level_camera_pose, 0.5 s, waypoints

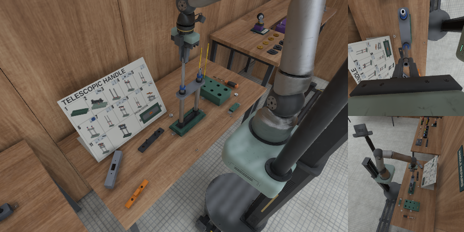R 44 488 773, -1 100 0, 72 0 -69, 14. Base. Camera 1633, 0 74 67, 100 0 0
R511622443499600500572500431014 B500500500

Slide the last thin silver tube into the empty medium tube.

R511645443499600499572500431000 B500500499
